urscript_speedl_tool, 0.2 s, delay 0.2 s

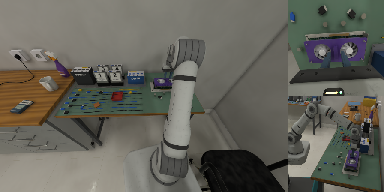R 202 486 682, 0 100 0, -100 -1 -6, 32. Camera 590, 0 72 69, 100 0 0

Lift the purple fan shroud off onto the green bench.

speedl(in_tool([-0.001, 0.000, 0.010, 0.00, 0.00, 0.00]), a=5)
rq_move(180)
